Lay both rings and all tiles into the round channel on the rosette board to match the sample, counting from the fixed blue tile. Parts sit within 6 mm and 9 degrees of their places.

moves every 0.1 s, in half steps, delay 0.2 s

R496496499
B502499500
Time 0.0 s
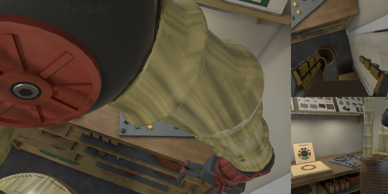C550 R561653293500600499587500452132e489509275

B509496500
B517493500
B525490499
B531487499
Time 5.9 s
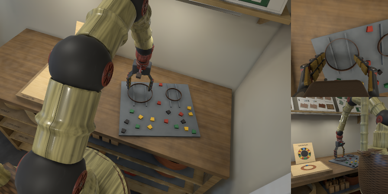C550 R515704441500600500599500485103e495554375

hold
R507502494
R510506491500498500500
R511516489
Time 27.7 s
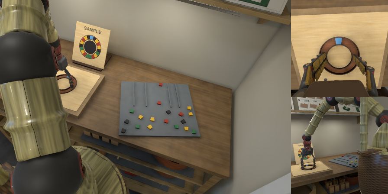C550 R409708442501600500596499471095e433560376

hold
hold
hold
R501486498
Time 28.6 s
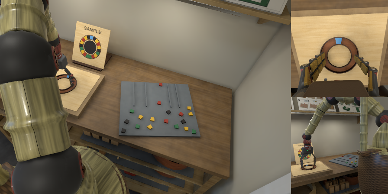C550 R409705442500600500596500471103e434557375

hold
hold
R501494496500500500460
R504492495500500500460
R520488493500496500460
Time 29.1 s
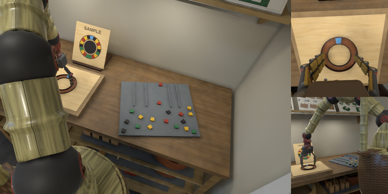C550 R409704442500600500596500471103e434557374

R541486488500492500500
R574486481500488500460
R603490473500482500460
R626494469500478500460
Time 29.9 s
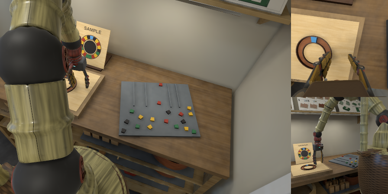C550 R441702435499600500600501491054e454547372

R634496469499476497500
R636498465499476497500
R637496467501476498500
R638496465501476498500
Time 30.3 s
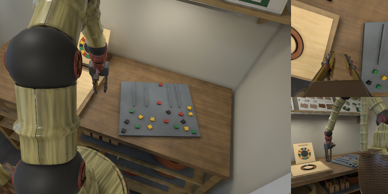C550 R470702429499600500600501509031e471544370

R638496465501476498500
R635496467501476498500
R635496467499476497500
R637496467499476497500
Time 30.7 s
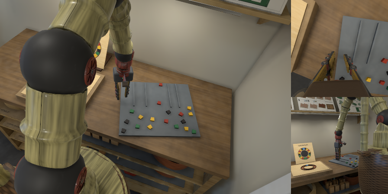C550 R499702422499600501596501527031e489543366

R637498467499476497500
R634500469501476498500
R630504469501476498500
R620508472501478496500
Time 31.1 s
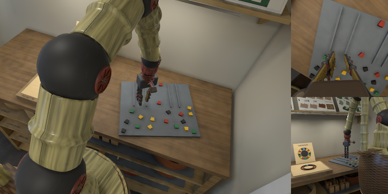C550 R524702417499600500591501542031e502545363

R603516473500482496500
R576518480499486497500
R554516489499490497500
R531512493
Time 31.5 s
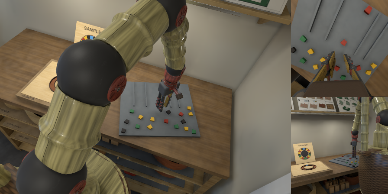C550 R551705410499600500582501557031e518551359

R514506497501498498500
hold
R501498498
hold
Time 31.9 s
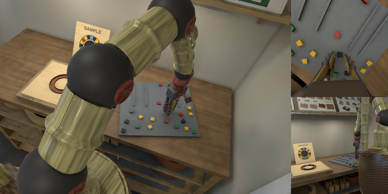C550 R558708409499600500580501560031e521553358

hold
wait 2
R498496499
hold
R498496499
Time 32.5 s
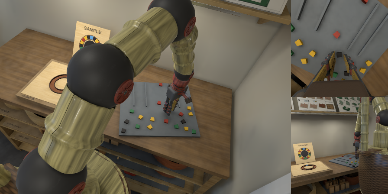C550 R558708409500600500580500560031e521553359

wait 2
R499498497
R499502497
R496506499
R496510499501502498500
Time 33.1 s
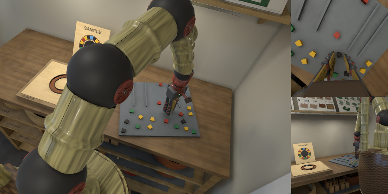C550 R557708410500600500580500560031e521554359

R498512499
R499508497
R501502498
hold
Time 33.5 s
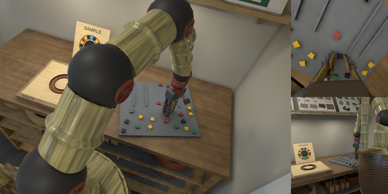C550 R557711410500600500581500559031e521555360

hold
hold
R499496497500500500486
hold
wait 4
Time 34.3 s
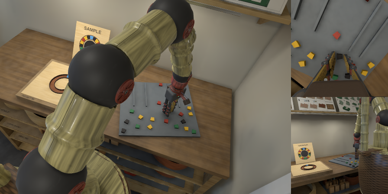C550 R557711410501600500581500559031e521556360

hold
hold
R498498499500500500496
hold
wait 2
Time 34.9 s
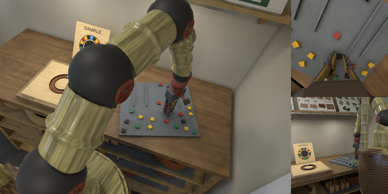C550 R557711410501600500581500559021e521556360

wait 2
R499486497
R496474499500502500500
R481458505502508501500
R459452512502516501500
R425456522502530501500
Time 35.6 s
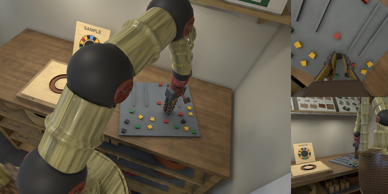C550 R556708410501600500582499558021e520554359

R396468530501542503500
R373484539501550503500
R366494542501552503500
R363498543503554503500
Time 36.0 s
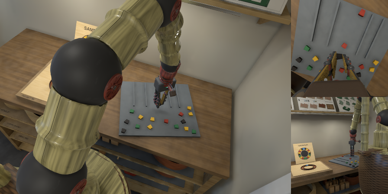C550 R535700417501600502595499531021e507545361

R363496543503556503500
R364496542502556505500
R364496540504556506500
R364498542504556506500
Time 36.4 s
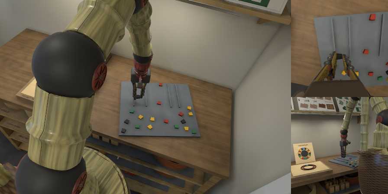C550 R510700425501600503600499497021e494544365

R364498542504556506500
R363496543504556506500
R363496543504556506500
R363496543502556505500
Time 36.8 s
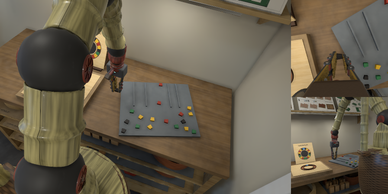C550 R477701435500600505588502452021e473545370

R364496542502556505500
R364498542503556508500
R366496542503556508500
R366496540503556508500
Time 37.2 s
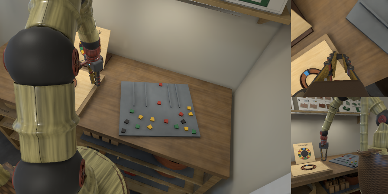C550 R452701443501600506565504424021e460547373

R369498539504554506500
R381500535504548506500
R398502531502542505500
R424502524502532505500
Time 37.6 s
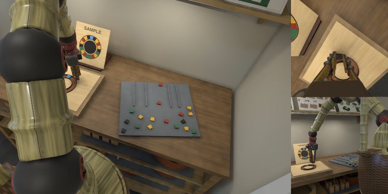C550 R421701453500600508526508404021e441555376

R449502515502522505500
R473500509503512503500
R487498501501506503500
hold
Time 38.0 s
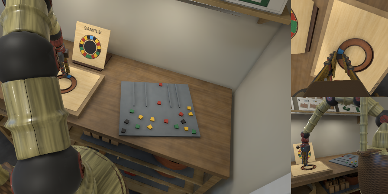C550 R408702457500600510508510401021e434560377

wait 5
R501496496
hold
hold
hold
hold
